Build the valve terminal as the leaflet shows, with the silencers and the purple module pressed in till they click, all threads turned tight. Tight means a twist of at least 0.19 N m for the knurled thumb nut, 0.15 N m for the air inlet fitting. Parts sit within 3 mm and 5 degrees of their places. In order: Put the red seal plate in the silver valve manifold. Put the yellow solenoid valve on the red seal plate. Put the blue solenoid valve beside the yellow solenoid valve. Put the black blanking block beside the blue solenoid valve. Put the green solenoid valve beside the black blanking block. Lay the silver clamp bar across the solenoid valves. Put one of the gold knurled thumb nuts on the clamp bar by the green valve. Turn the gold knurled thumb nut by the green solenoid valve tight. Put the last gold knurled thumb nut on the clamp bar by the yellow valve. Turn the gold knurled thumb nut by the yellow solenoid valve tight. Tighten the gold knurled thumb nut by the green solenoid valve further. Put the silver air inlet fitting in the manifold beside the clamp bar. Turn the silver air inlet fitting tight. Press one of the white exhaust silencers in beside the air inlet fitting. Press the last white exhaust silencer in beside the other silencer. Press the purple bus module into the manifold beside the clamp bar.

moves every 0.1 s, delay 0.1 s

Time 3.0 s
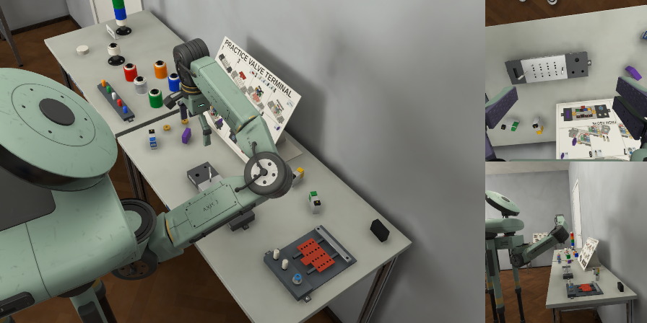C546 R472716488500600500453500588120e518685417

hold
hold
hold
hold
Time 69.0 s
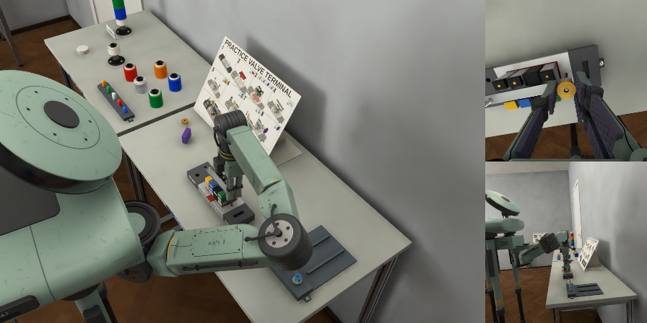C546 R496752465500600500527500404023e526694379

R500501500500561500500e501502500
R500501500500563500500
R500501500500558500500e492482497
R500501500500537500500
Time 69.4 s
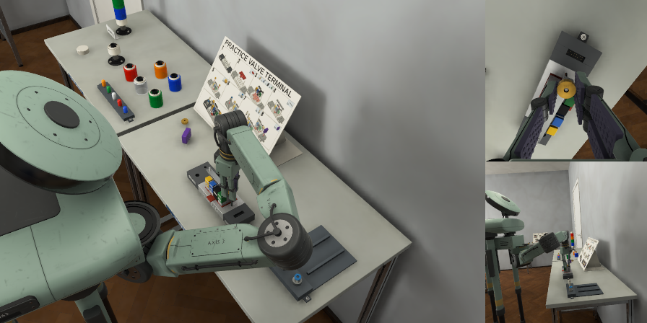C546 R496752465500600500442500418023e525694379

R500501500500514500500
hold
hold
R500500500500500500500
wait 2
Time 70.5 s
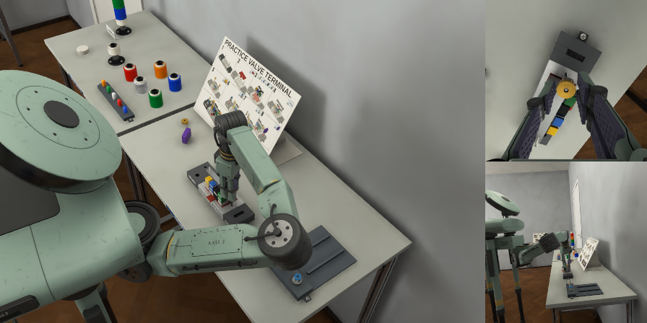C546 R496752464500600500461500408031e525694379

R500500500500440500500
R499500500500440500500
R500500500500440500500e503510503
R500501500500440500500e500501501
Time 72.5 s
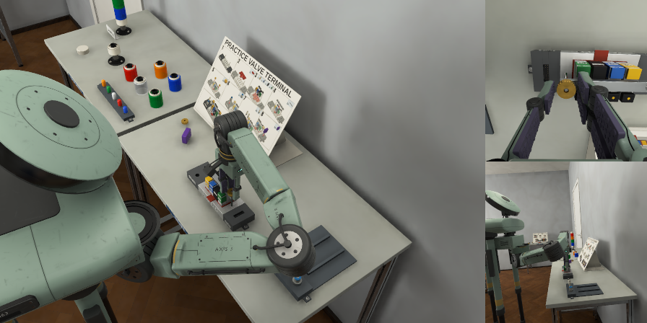C546 R496752464500600500432500574031e530706382

R500500500500439500500e500501501
R500500500500444500500
R500500500500456500500
R500501501500476500469
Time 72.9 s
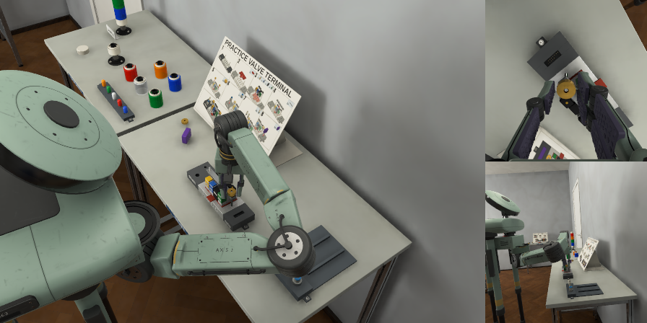C546 R496752464500600500400500500031e530707382

R500500500500512500500
R500500500500543500500
R500500499500559500500
R500500500500563500500e490469492
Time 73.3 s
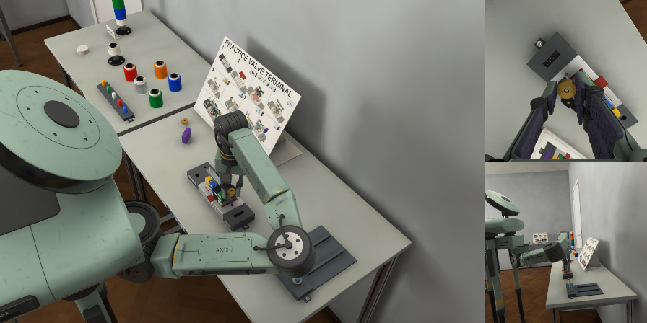C546 R496752465500600500404500527024e530707382

R500500500499562500500
R500500500499562500500e491475495
R500500500500562500500e495488498
R500500500500562499500e499497500
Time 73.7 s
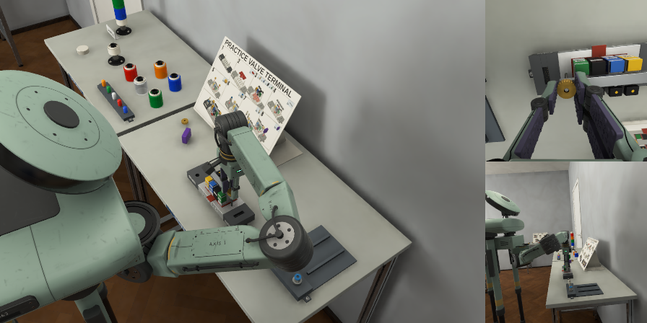C546 R496752464500600500461500592023e526696379

R500500500500562500500e500500501
R500500500500562500500e501503501
R500500500500562500500e501503501
R500500500500564500500e500501501
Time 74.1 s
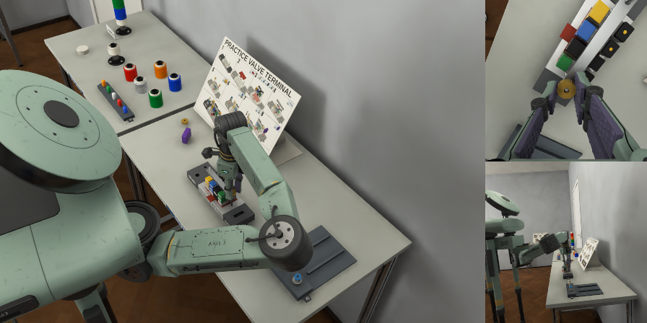C546 R496752464500600500547500588023e526695379

R500500500500563500500e500500501
R500500500500562500500e498496500
R500500500500561500500e500500501
R500500500500563500500e499498501
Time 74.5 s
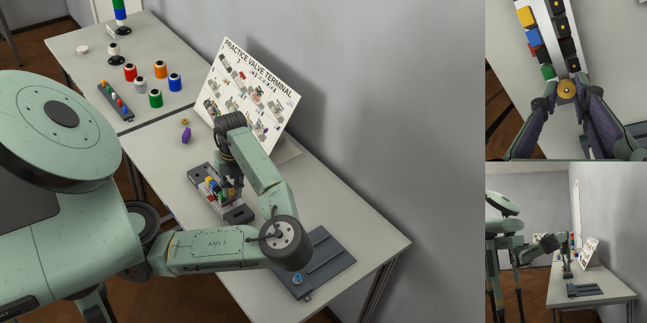C546 R496752464500600500598500518023e526695379

R500500500500563500500e500500501
R500500500500564500500e500500501
R501500500500562500500e500500501
R501500500500563500500e501503501
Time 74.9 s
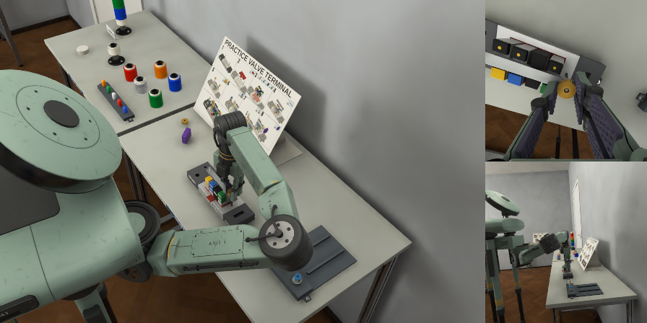C546 R496752465500600500575500434023e526695379

R501500500500563500500e500502502
R501500500500564500500e499499500
R501500500500561500500e500500500
R501500500500563500500e498495499
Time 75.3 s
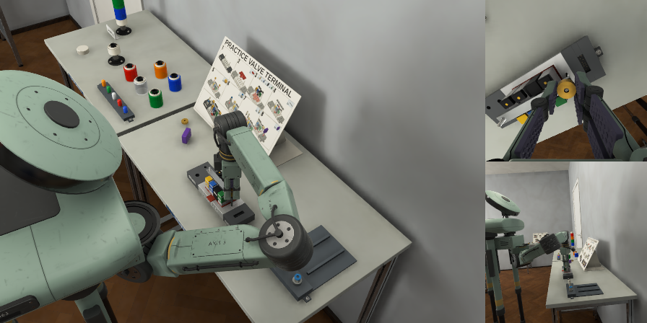C546 R496752465500600500495500400023e526695379

R501500500500563500500
R500500500500560500500e489476496
R500500500500537500500
R500500500500514500500
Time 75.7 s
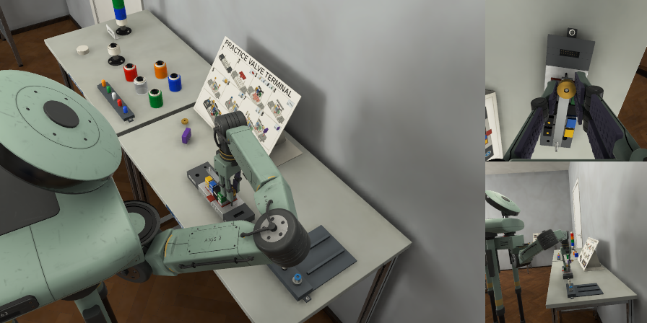C546 R496752465500600500422500437023e523690379

hold
hold
R500499500500476500510
R500499500500452500508
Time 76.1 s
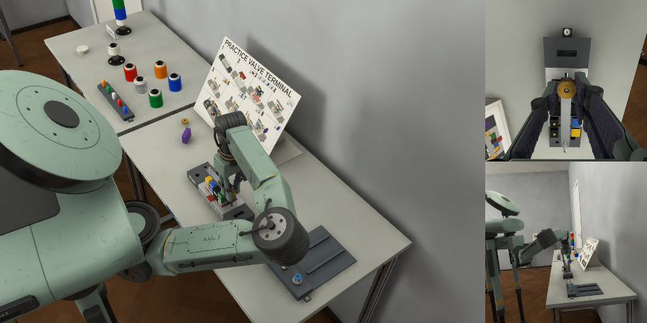C546 R496752465500600500420500439023e523688378

R500499500500439500500e513530506
R500500500500438500500
R500501500500439500500
R500500500500439500500
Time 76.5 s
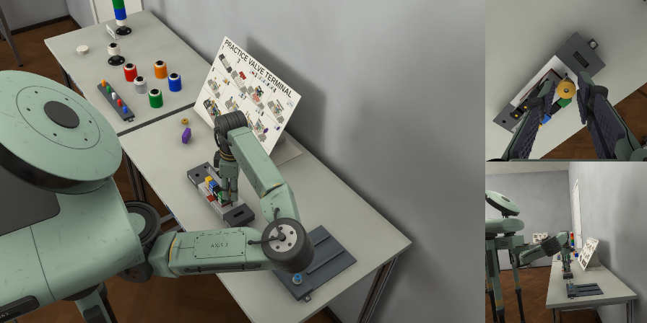C546 R496752465500600500492500400031e527699380

R499500500500438500500e505515505
R500500500500439500500e503509503
R500501500500440500500e500500500
R500501500500439500500e501503501
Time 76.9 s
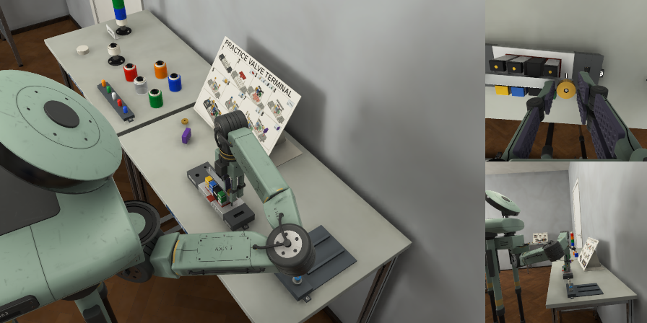C546 R496752465500600500572500431031e529706382

R500500499500439500500e500500499
R499499500500440500500e501501499
R500500500500440500500e499496499
R500500500500439500500e501503501
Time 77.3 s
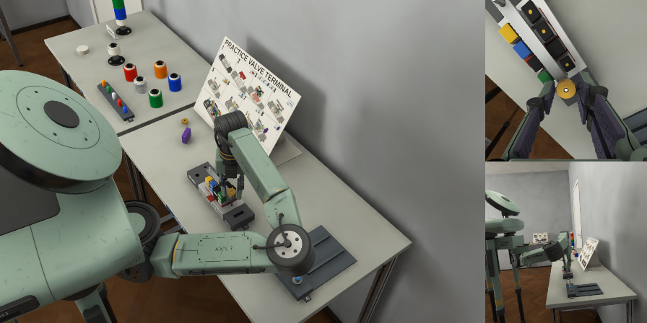C546 R496752465500600500600500510031e530706382

R500500499500438500500e499498499
R500500500500439500500e501503500
R500500500500439500500e499496499
R500500500500440500500
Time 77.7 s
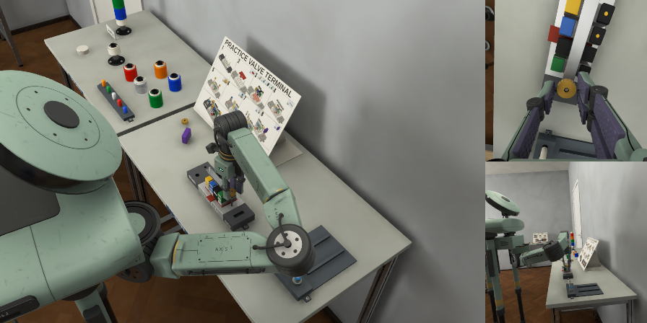C546 R496752464500600500556500583031e530706382

R500500500500439500500e500499499
R500500500500439500500e499497499
R501500500500440500500e499496497
R500500500500439500500e500501501
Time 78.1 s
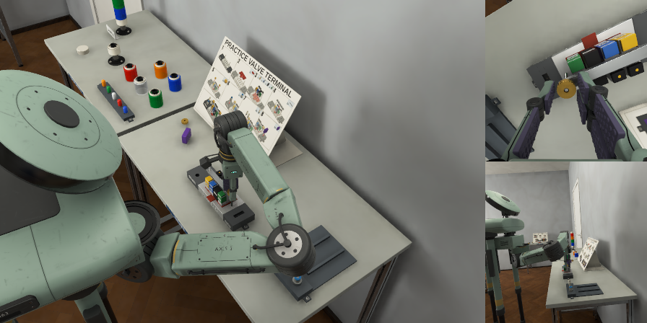C546 R496752464500600500472500596031e530706382

R500500500500439500500e500500500
R500500500500440500500e501503500
R500500500500439500500e500500500
R500500501500442500500
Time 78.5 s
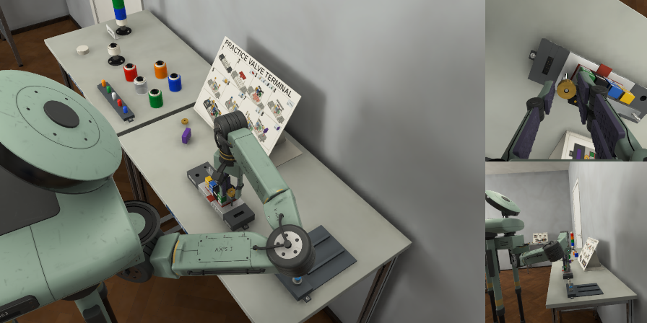C546 R496752464500600500409500541031e530706382

R500500500500455500500
R500501500500477500469e502508502
R500500500500511500500
R500500500500543500500
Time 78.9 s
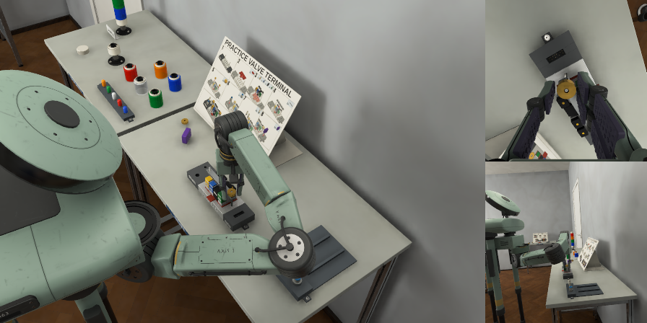C546 R496752464500600500400500491028e531710383

R500500500500560500500
R500500500500563500500e490470492
R500500500500564500500
R500500500500563500500e493481496
